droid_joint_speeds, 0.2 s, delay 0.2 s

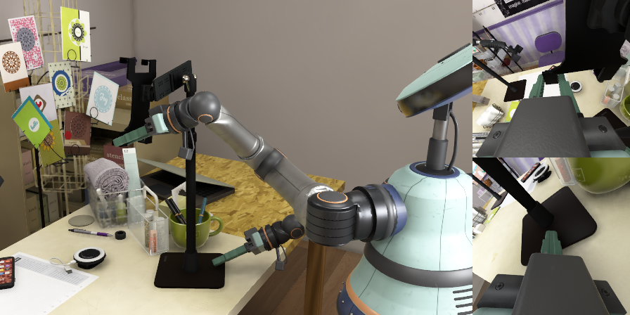R joints 73 -23 -110 51 -103 6 -130, 420 358 24, 20 88 -44, 66 -45 -60, 0. L joints 90 0 47 113 126 92 120, 378 601 400, 56 69 -45, 70 -69 -20, 26. Torso joints 239. Camera -902 767 805, 89 -31 -33, -32 -95 2

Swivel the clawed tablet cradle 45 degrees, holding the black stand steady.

[0.00, 0.00, 0.00, 0.00, 0.02, 0.00, -0.02, 0.99, -0.03, 0.05, -0.07, -0.02, -0.01, -0.04, -0.14, 0.80, 0.000]
